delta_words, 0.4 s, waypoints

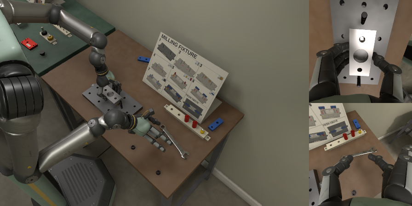R 21 987 590, 73 65 22, 34 -7 -94, 37, tips 0 -28 145, 23 99 132, 0 27 147, -23 99 132. L -229 1090 856, 14 98 -12, -70 1 -72, 50, tips 0 35 145, 23 -33 146, 0 -33 147, -23 -33 146. Base. Camera 1158, 0 81 59, 100 0 0

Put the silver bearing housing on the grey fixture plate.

R right 0 open 1t500500500i500504496m500500500r500504496 L down 12 away 1 tipaway 0 close 15t500486497i500508499m500508499r500508499 B500501499
